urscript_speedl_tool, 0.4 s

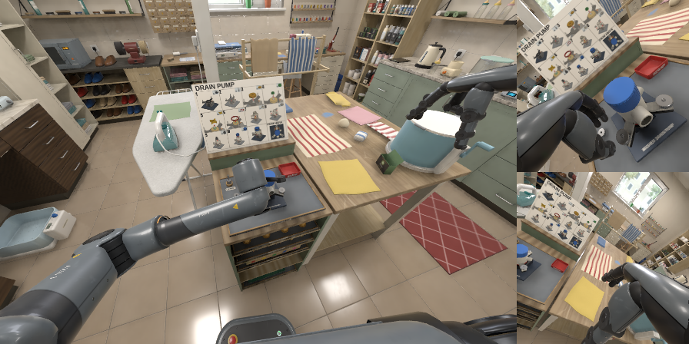R 392 201 336, 0 100 0, -11 0 99, 96, tips 17 -13 122, 29 106 123, 6 107 125, -13 40 67. L -29 499 397, 0 100 0, 21 0 -98, 36, tips 17 -21 124, 26 -73 125, 6 -73 125, -13 -40 67. Base. Head -6 46. Camera 619, 0 71 70, 100 0 0

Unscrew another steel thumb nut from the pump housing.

speedl(in_tool([0.000, 0.000, 0.000, 0.00, 0.00, 0.00]), a=5) # right
rq_move(0) # right
set_thumb([0.000, 0.000, 0.000]) # right
set_index([0.000, 0.000, 0.000]) # right
set_middle([0.000, 0.000, 0.000]) # right
set_ring([0.000, 0.000, 0.000]) # right
speedl(in_tool([0.038, 0.048, -0.051, -0.01, 0.01, -0.34]), a=5) # left
rq_move(159) # left
set_thumb([0.000, 0.000, 0.000]) # left
set_index([0.000, 0.000, 0.000]) # left
set_middle([0.000, 0.000, 0.000]) # left
set_ring([0.000, 0.000, 0.000]) # left
set_base([0.000, 0.000, 0.000])
set_head([0.00, 0.00])
